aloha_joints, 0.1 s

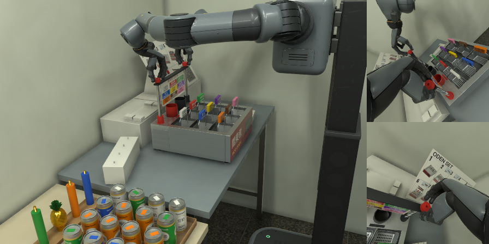R joints 51 67 -59 119 40 -81 84, 593 -208 330, -1 -1 -100, 95 -32 -1, 33, tips 17 21 124, 26 70 124, 6 70 125, -13 41 61. L joints 77 49 -71 82 120 -68 -61, 595 64 333, 0 1 -100, 21 98 1, 32, tips 16 -22 123, 26 -71 124, 6 -71 124, -13 -42 60. Torso joints 785. Base. Camera -81 1285 741, 39 -83 -40, -91 -40 -5
[1.340, 0.861, -1.232, 1.438, 2.095, -1.183, -1.069, 0.34, 0.016, -0.022, 0.123, 0.026, -0.071, 0.124, 0.006, -0.071, 0.124, -0.013, -0.042, 0.060, 0.892, 1.161, -1.037, 2.071, 0.698, -1.416, 1.464, 0.34, 0.017, 0.021, 0.124, 0.026, 0.070, 0.124, 0.006, 0.070, 0.125, -0.013, 0.041, 0.061, 0.785, 0.000, 0.000, 0.000]

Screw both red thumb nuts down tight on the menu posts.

[1.399, 1.019, -1.388, 1.697, 1.939, -0.827, -0.541, 0.35, 0.016, -0.021, 0.123, 0.025, -0.071, 0.125, 0.006, -0.071, 0.124, -0.013, -0.041, 0.065, 0.868, 1.273, -1.019, 2.089, 0.815, -1.125, 1.112, 0.35, 0.017, 0.022, 0.124, 0.026, 0.071, 0.125, 0.006, 0.071, 0.125, -0.013, 0.040, 0.066, 0.785, 0.000, 0.000, 0.000]
